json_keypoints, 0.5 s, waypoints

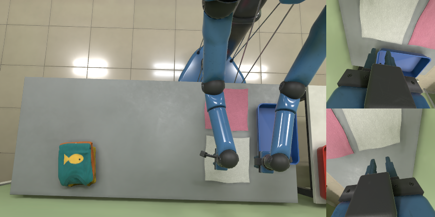R 620 -147 212, 4 0 -100, 100 -7 4, 29. L 634 53 212, 4 0 -100, -100 7 -4, 29. Base. Camera 580 -413 1452, -17 1 -99, 1 100 1
{"right": {"points": [615.1, -146.9, 331.7, 594.9, -145.3, 210.9, 644.2, -148.9, 212.7]}, "left": {"points": [629.2, 53.4, 331.8, 609.0, 54.6, 210.9, 658.3, 51.0, 212.8]}, "base": [0.0, 0.0, 0.000]}

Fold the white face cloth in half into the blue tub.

{"right": {"points": [615.6, -147.0, 201.1, 595.4, -145.4, 80.3, 644.7, -149.0, 82.1]}, "left": {"points": [629.5, 53.3, 200.5, 609.4, 54.5, 79.7, 658.6, 50.9, 81.5]}}
